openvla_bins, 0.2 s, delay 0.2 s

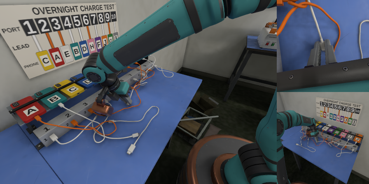R -50 44 587, 41 57 71, 86 2 -51, 11. Camera 403, -2 -80 -59

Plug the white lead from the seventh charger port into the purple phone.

126 126 122 122 116 142 1
